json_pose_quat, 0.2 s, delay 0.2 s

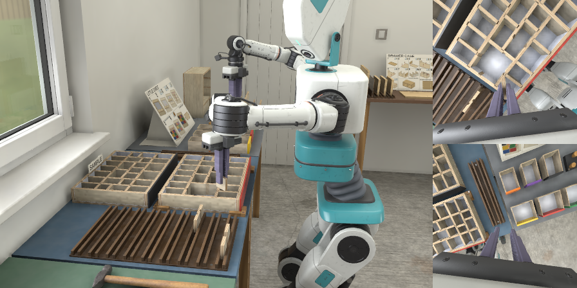R 399 -379 239, 0 0 -100, -45 -89 0, 30. L 371 133 102, 0 0 -100, -68 -74 0, 9. Base. Camera 151 1437 666, 17 -93 -32, -98 -18 0
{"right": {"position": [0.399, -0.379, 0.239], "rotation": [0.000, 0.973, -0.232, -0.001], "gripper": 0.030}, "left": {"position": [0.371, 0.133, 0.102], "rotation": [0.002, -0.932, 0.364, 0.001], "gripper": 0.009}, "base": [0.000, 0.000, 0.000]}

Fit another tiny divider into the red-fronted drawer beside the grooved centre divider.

{"right": {"rotation": [0.000, 0.973, -0.232, -0.002]}, "left": {"position": [0.390, 0.079, 0.102], "rotation": [0.000, -0.976, 0.218, 0.000], "gripper": 0.000}}
